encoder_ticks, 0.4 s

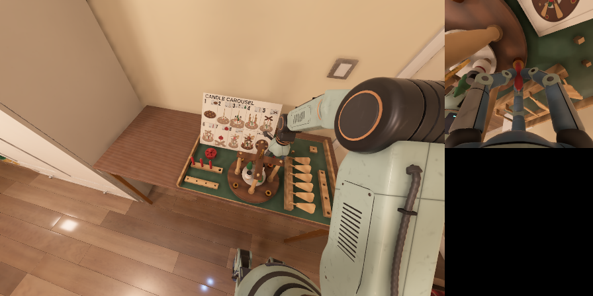R joints -9 34 100 -3 38 81, 495 77 104, 1 -1 -100, 36 -93 2, 9, tips 0 -13 146, 11 6 146, -11 6 146. Torso joints 282. Base. Camera 43 228 744, 57 15 -81, 25 -97 0
1946,2439,3183,2011,2484,2965,9,0,-13,146,11,6,146,-11,6,146,282,0,0,2048

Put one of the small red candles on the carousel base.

1949,2448,3188,2021,2463,2954,0,0,-11,145,8,4,145,-8,5,145,282,0,0,2048
